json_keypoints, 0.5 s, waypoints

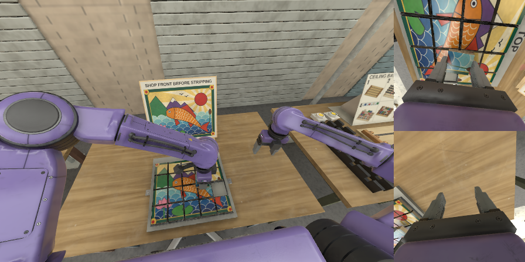R 414 -372 83, 0 1 -100, -22 -97 -1, 70. L 333 -66 66, 0 1 -100, 99 -11 0, 55. Base. Camera 128 -13 605, 66 -10 -75, -15 -99 0
{"right": {"points": [414.3, -372.7, 202.8, 424.5, -327.6, 83.3, 404.4, -415.5, 82.4]}, "left": {"points": [333.3, -66.5, 185.6, 370.6, -69.9, 65.5, 295.8, -61.7, 65.6]}, "base": [0.0, 0.0, 0.000]}

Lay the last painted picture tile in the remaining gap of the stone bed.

{"right": {"points": [420.0, -401.0, 202.7, 430.6, -356.8, 82.9, 409.6, -444.5, 82.6]}, "left": {"points": [298.5, -135.6, 172.1, 331.7, -136.2, 52.1, 265.5, -135.3, 52.1]}, "base": [-0.1, 0.0, 0.000]}
